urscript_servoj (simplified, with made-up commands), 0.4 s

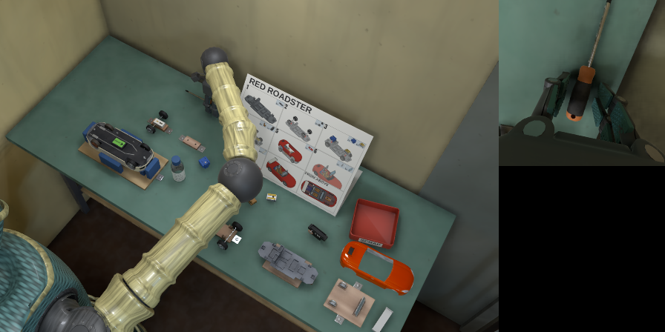R joints 103 19 67 66 109 78 -41, 938 -68 788, 1 0 -100, 99 -12 1, 50. Torso joints 459. Camera -39 -687 2355, 45 22 -87, 47 -88 1
servoj([1.7914, 0.3367, 1.1750, 1.1485, 1.8966, 1.3638, -0.7115])
rq_move(141)
set_torso([0.459])

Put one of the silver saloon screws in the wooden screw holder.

servoj([1.8643, 0.3399, 1.2019, 1.1698, 1.9314, 1.4323, -0.7026])
rq_move(214)
